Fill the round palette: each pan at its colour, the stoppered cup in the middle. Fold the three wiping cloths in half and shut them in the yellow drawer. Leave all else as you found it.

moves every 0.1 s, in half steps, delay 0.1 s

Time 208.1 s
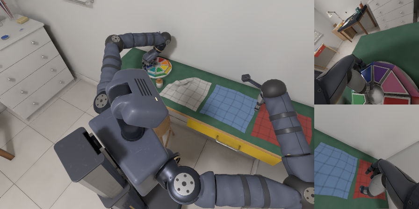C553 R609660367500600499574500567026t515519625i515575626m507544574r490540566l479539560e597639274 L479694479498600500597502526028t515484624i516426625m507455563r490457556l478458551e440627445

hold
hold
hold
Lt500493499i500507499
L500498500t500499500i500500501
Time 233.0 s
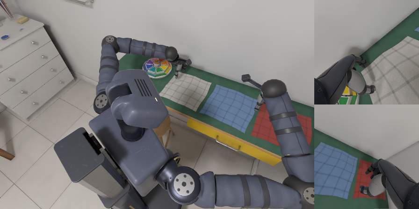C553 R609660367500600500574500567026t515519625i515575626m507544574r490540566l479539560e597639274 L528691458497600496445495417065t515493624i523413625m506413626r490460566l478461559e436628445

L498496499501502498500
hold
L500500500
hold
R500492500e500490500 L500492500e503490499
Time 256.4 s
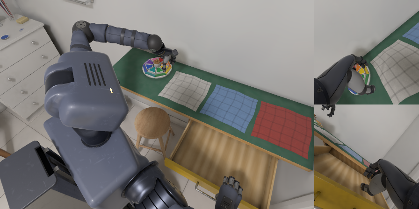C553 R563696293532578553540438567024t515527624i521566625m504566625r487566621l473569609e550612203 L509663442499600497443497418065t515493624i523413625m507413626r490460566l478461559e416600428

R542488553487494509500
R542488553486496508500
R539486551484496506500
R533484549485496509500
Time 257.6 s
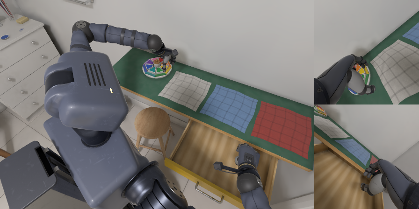C553 R581687321513595529541468585024t515527624i521566625m504566625r487566621l473569609e557628208 L509663442499600497443497418065t515493624i523413625m507413626r490460566l478461559e416600428

R515488533489496507500e519552533
R509492523492498505500
hold
R502498501
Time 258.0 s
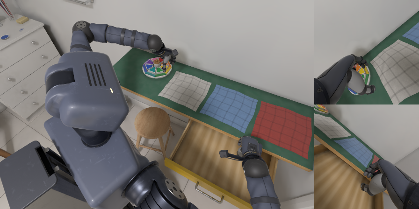C553 R584685327508597522541476588024t515527624i521566625m504566625r487566621l473569609e561638215 L509663442499600497443497418065t515493624i523413625m507413626r490460566l478461559e416600428

hold
Rt500498500i500502500m500502500r501503500l500502500 Lt500498500i500501500m500502500
R505500508t500494500i500506500m500506500r501507500l500506500 L508504495t500489500i500510500m500510500
R511500516497498501500r500506500 L520508491t500487500i500512500m500512500
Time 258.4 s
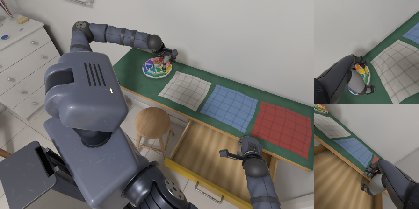C553 R584685327508597522541476588027t515526624i521567625m504568625r488568621l473570609e561638215 L509663442499600497444497418062t515492624i523414625m507415626r490460566l478461559e416600428

R518500531 L537512483501502498500t500489500i500511500m500511500
R526498545496498502500 L551516475501504498500i500502500m500503499
R531498553495498504500 L560520469501504498500t500502500i500501500m500502500
R532498554493496503500 L561522470501504498500t500498499i500503499m500503499e564498496
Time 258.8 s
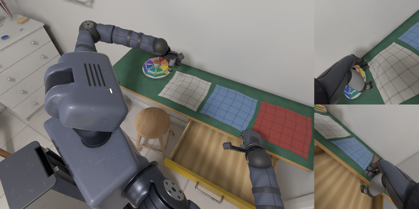C553 R588685335507598520540479589036t515521624i521572625m504572625r487573621l473575609e564645222 L518666438499600497442497419039t515479624i523425626m507426625r490460566l478461559e423600429

R532498554493496503500 L561522470501504498500t501485497i500510498m499510498r500500498l501500498e566498492
R531498555495498504500 L561520470499504497500t499500500i501500500m500501500r499500500l501500500e565504491
R531498555496498502500 L561522467499504497500t499503501i500498501m500497501r500500501e563512490
R534498555494498501500 L560522469501504498500r500500501e562512487
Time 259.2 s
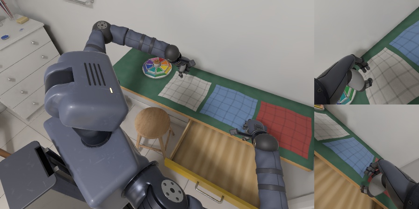C553 R594685345503599516539484591036t515521624i521572625m504572625r487573621l473575609e569652237 L530670432500600497440498420025t516472623i524431624m506432624r490460565l479461558e437600427

R532498554494498501500 L561522470501504498500e562512485
R531498555493498503500 L563520469502504497500e561512482
R531498555493498503500 L563520469e561514479
R532496554496498502500 L561520470499504497500e560514476
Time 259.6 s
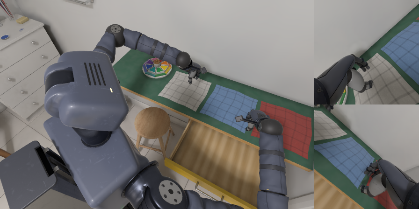C553 R601685357501599512537489592036t515521624i521572625m504572625r487573621l473575609e572654253 L543675425501600498438499422036t515478624i523428625m506428625r490460566l479461559e451603424

R532498554496498502500 L561520470499504497500e555518476
R532498554494498501500 L560522469502504497500e554524475
R531498555494498501500 L560520469502504497500e557520470
R531500555494498501500 L561522470
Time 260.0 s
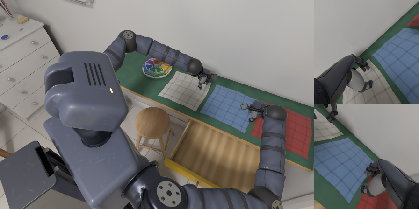C553 R609685370498600507535494593036t515521624i521572625m504572625r487573621l473575609e574652269 L559680418503600498435501424036t515478624i523428625m506428625r490460566l479461559e464607419

R530510550496498502500 L558528473499502497500
R525526542497498501500 L550540473499504497500
R518540531 L537546479
R512546519498500499500 L523552486
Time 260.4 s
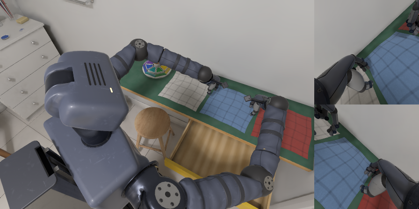C553 R615687379496600504534498594036t515521624i521572625m504572625r487573621l473575609e573650285 L569686413504600498434501425036t515478624i523428625m506428625r490460566l479461559e475613412

R506540509 L511544493
R504528505 L508532495
R501514503 L504516498
hold
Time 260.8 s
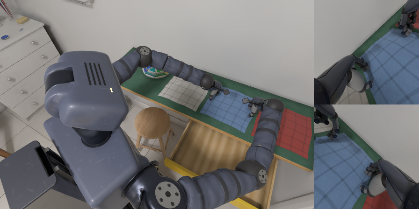C553 R617696382496600503534498594036t515521624i521572625m504572625r487573621l473575609e570651290 L573695411504600498433501425036t515478624i523428625m506428625r490460566l479461559e479620409

hold
hold
R500504500 L499506502
R498510499 L498510499e502496497
R498512499 L498512499e505498496
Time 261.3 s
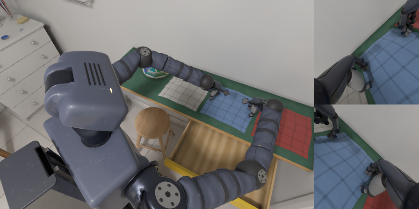C553 R617696382497600503534498594036t515521624i521572625m504572625r487573621l473575609e570652290 L573696410505600498433502426036t515478624i523428625m506428625r490460566l479461559e480621408

R499508497 L501508498e504506498
R499504497 Le501504498
hold
R500502500
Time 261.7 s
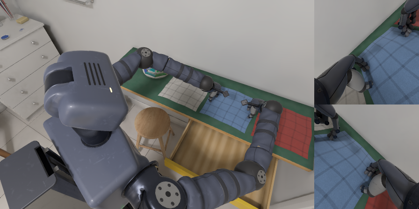C553 R616698382497600503534498594036t515522624i521572625m504572625r487573621l473575609e570653290 L573698410505600498433502425036t514478624i523428625m506428625r490460566l479461559e480621408

Lt501501500
L497502501
R500504500t501499501 L499504502
L500504500
R500506500 L500506500
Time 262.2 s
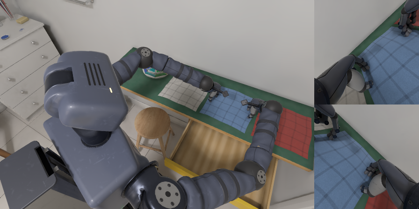C553 R616698382497600503534498594035t515522624i521572625m504572625r487573621l473575609e570653290 L573698410505600498433502426035t515478624i523428625m506428625r490460566l479461559e480621408

R500508500
Rt501498500 L500508500
hold
Lt501502501
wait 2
Rt501504500i500495500m500495500r500495500l500496500 Lt500496500i500505500m500505500
R500510500t500504500
Ri500495500m500495500r500495500l500496500 Lt500495500i500505500m500505500
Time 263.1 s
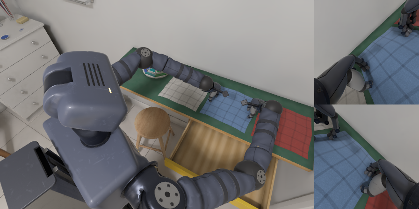C553 R616698382497600503534498594034t515522624i521571625m504571625r487572621l473574609e570653290 L573698410505600498433502426034t515477624i523429626m506428625r490460566l479461559e480621408

Rt501505500i500495500m500495500r500495500l500495500 Lt500495500i500505500m500505500
Ri500495500m500495500 Lt500495500i500505500m500505500
Rt501505500i500495500m500495500r500495500l500495500 Lt500494500i500506500m500505500
R502512504t501501500i500494500m500495500r500495500l500495500 Lt501498500i500506500m500506500
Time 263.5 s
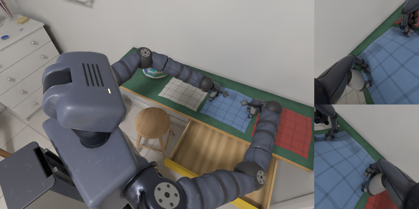C553 R616698381497600503534498594026t514524624i521565626m504565625r487566621l473568610e570653290 L573698410505600498433502426026t514475625i523435626m506434626r490460566l479461559e480621408

Ri500494500m500495500r500495500l500494500 Li500506500m500506500
Ri500494500m499495500r500495500l500494500 Li500506500m500506500
Ri500494500m499495500r500495500l500494500 Li500506499m500506499
R502510501i500494500m500495500r500495500l500494500 L502508504i500506499m500506499
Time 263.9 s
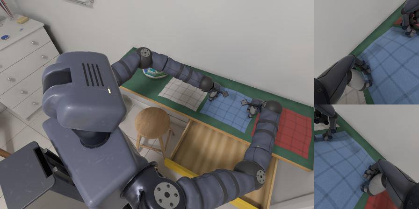C553 R616698382497600503534498594019t514523625i521557626m504559625r487559621l473561610e570653290 L573698410505600498433502426018t515475625i523444626m506442626r490460566l479461559e480621408

Ri500494499m500494500r500495500l500494500 Li500505500m500506500
Ri500493499m500494500r500495500l500494500 Li500504500m500505500
R500512500t500505499i500497499m500498499r500494500l500494500 Li500505499m500505500
Rt501518496i500493497m501496497r500495500 Lt501488498i499504499m500503498
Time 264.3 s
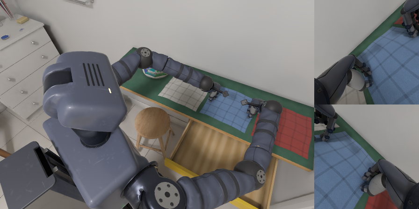C553 R616698382497600503534498594013t515523625i521549625m504554626r487552622l473553610e570653290 L573698410505600498433501426012t515476625i524450626m506449626r490460566l479461559e480621408

Rt503531491i499488495m501492496 L502506501t502474493i497509497m499508495r500500498l500500498
Rt504538484i498486492m501490495 Lt504462486i495513494m498513492r500500497
Rt504532486i498488493m500492497 L502506504t504469485i495514493m498513492r500500497l501500497
R502502501i498486492m500492496 L502502501t504472487m498512494r500500497
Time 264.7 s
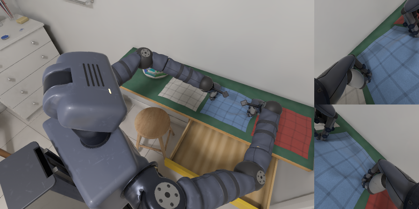C553 R616699382497600503534498594000t514535623i520542623m504549624r487547622l473549610e570653290 L573699410505600498433502426000t515462622i523455624m506456622r490460564l479461558e480621408

Rt505529487m501492497 Lt504473487r500500497l501500498
Rt506529486m502491496 Lt504472487m498511494r500500497l500500498
Lt504472486m498511493r500500497l500500498
Lt504471486r500500497l500500498
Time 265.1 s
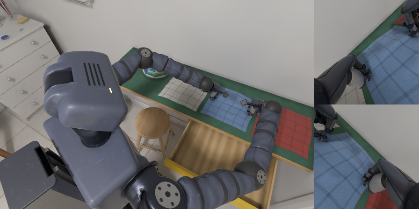C553 R616698382497600503534498594000t514539622i521544623m505549624r487547622l473549610e570653290 L573699410505600498433502425000t515460622i523455624m506458622r490460561l479461555e480621408

Lr500499497l500499498
Rt505528487
R500500500t504524490i498488494m499493497r500502500l499502500 L502498501t503476489i495510495m499507495r500499500
R500494500t503510497i500501499m498503499r500509501l496510501 L502490501t501490496i499500499m500495500r500501502l501501503
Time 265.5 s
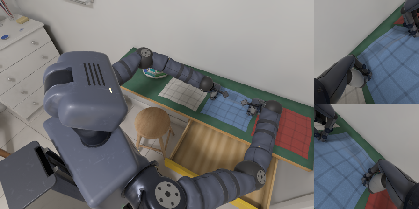C553 R616698382497600503534498594000t514539622i521544624m506548625r487547622l473549610e570653290 L573699410505600498433502425000t516459623i524455624m506458622r490459557l479460552e480621408

R496490500501504503500t501495501i501514502m498513500r500512500l499515500 L502486501498496499500t499507501i499485501m501485502r500500505l500501504
R492488497502510504500t501490502i500516502m499513500r500515501 L503486499498490499500t499513502i498483501m501482503r500501504l500501507
R492492497502510501500t501489502i501513501m500512501r500509500l501507499 L502490497499490497500i499488500m501483503
R496496500502506501500i499508500r500505500l501505499 L502494497i499493500r500500502l500500502
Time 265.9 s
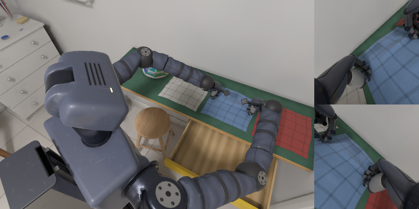C553 R615697382495600504537498593007t515536623i522557625m504559625r487560622l471562610e570653288 L574697410505600497436501423004t516463623i524443625m506445624r491460562l479461557e480620408

L500498500500498500500i500497500r500500502l500500501
hold
Lr499500502
L501500498t500502500i500497501m500499500
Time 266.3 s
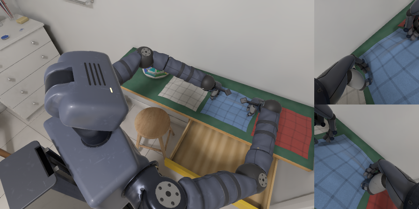C553 R615696382495600505540498592020t515529624i521564625m504565625r487565622l472567609e570653288 L574696410506600498438502422019t515470624i524436625m507436625r491460564l478461559e481620407

Lt499511502i500486503m500492502r500501506l501500501
Lt499526502i499474502m499478503r499498527l501502516
Lt500534499i497470499m498469501r497472551l499488539
Lt501529497i497474497m497469499r498438547l493455545
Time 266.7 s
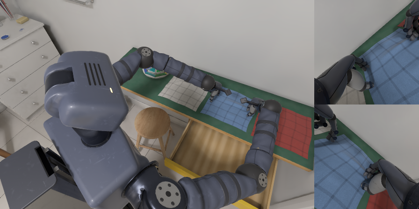C553 R615696382495600505540498592021t515529624i521565625m504565625r487565622l472567609e570653288 L574696410506600498438502422045t514483626i524420628m507426627r490462576l479463565e481620407

Li498485497m498479497r498438524l492435523
Lt500507498m499490498r500467504l495454502
Lr500487498l499478493
Rt500499500i500501500m500501500r500501500l500501500 Lt500498500m500500499r500497499l500496498
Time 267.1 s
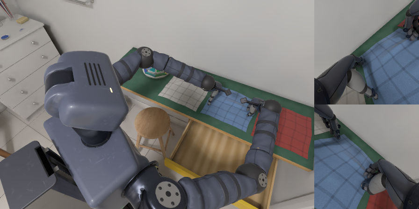C553 R615696382495600505540498592021t515529624i521565625m504565625r487565622l472567609e570653288 L574696410506600498438502422096t515511623i521394624m504394625r487398622l472402605e481620407

R500504500t500491500i500509500m500509500r500510500l500509500 L500504500t500491501i500504501m500505500r500503499l500503502
R500508500t500482500i500517500m500517500r500518500l500515500 L500508500i500505501l500500501
R500508500t500476500i500523500m500522500r500523499l500519500 L500508500i500507501m500506501r500505500l501500500
Rt500477500i500523500m500521500r501520500l500518498 Li500505500m500505500r500503500l501502501
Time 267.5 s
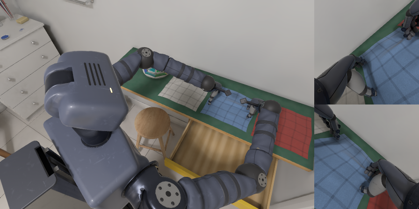C553 R615697382495600505540498592046t515517624i521578626m504578625r487578622l472580609e570653288 L574697410506600498438502422089t515503624i521399625m504398625r487400621l472401605e481621407

Rm500515500r500516499 Lm500504500l500502501
Rr500508500 L498500499
Rr500503500l500504499 Lm500501500r500501500
hold
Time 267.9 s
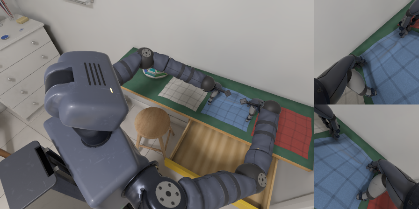C553 R615697382495600505540498592084t515498624i521596626m504596625r487598622l472594607e570654288 L574697410506600498438502422084t515503624i521404625m504403626r487403621l472403606e481621407

Rr500499500l500502499
hold
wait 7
R502504501 L500504500
R502506504 L500508500
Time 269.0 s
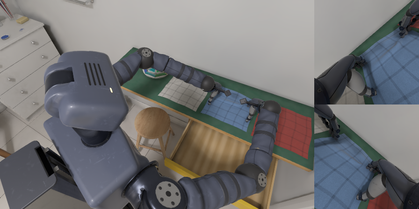C553 R615697382495600505540498592084t515497624i521596626m504596625r487597622l473595607e570654288 L574697410506600498438502422084t515503624i521404625m504403625r488403621l472403606e481621407

R501506506 L500508500
R501506506 L500506500
R501504503498500499500
R502504501 L500504500
